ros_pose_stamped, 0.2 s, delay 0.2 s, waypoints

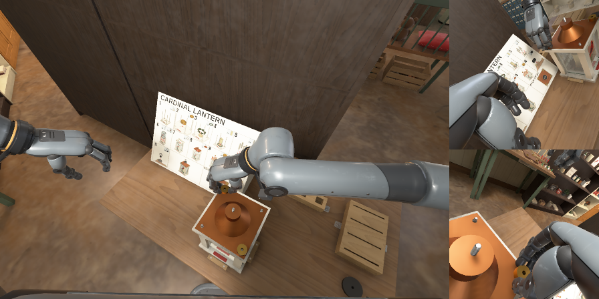R 390 6 1064, -1 0 -100, 20 98 0, 16, tips 16 30 123, 25 60 125, 6 63 124, -13 41 57. L 384 330 1168, 0 0 -100, -50 87 1, 45, tips 17 -16 123, 26 -77 125, 6 -77 125, -13 -40 66. Base. Head 1 53. Camera 123 1 1600, 61 1 -80, 2 -100 0
right_pose: {position: {x: 0.3903, y: 0.0060, z: 1.0642}, orientation: {x: -0.100, y: -0.995, z: 0.002, w: 0.004}}
right_gripper: {position: 0.0155}
right_thumb: {thumb_x: 0.0162, thumb_y: 0.0296, thumb_z: 0.1230}
right_index: {index_x: 0.0247, index_y: 0.0604, index_z: 0.1247}
right_middle: {middle_x: 0.0056, middle_y: 0.0628, middle_z: 0.1239}
right_ring: {ring_x: -0.0134, ring_y: 0.0415, ring_z: 0.0573}
left_pose: {position: {x: 0.3843, y: 0.3296, z: 1.1683}, orientation: {x: 0.258, y: -0.966, z: -0.003, w: 0.002}}
left_gripper: {position: 0.0446}
left_thumb: {thumb_x: 0.0169, thumb_y: -0.0162, thumb_z: 0.1234}
left_index: {index_x: 0.0263, index_y: -0.0772, index_z: 0.1248}
left_middle: {middle_x: 0.0056, middle_y: -0.0773, middle_z: 0.1248}
left_ring: {ring_x: -0.0131, ring_y: -0.0403, ring_z: 0.0664}
base: {forward: 0.0000, left: 0.0000, turn_left: 0.000}
head: {pan: 0.016, tilt: 0.921}

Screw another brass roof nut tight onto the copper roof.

right_pose: {position: {x: 0.3925, y: 0.0072, z: 1.0631}, orientation: {x: -0.321, y: -0.947, z: 0.000, w: 0.000}}
right_gripper: {position: 0.0015}
right_thumb: {thumb_x: 0.0185, thumb_y: 0.0446, thumb_z: 0.1183}
right_index: {index_x: 0.0237, index_y: 0.0528, index_z: 0.1227}
right_middle: {middle_x: 0.0056, middle_y: 0.0563, middle_z: 0.1214}
right_ring: {ring_x: -0.0133, ring_y: 0.0415, ring_z: 0.0571}
left_pose: {position: {x: 0.3848, y: 0.3298, z: 1.1682}, orientation: {x: 0.258, y: -0.966, z: -0.003, w: 0.002}}
left_thumb: {thumb_x: 0.0168, thumb_y: -0.0163, thumb_z: 0.1234}
left_index: {index_x: 0.0268, index_y: -0.0770, index_z: 0.1248}
left_middle: {middle_x: 0.0056, middle_y: -0.0771, middle_z: 0.1248}
left_ring: {ring_x: -0.0133, ring_y: -0.0402, ring_z: 0.0662}
base: {forward: 0.0000, left: 0.0000, turn_left: -0.001}
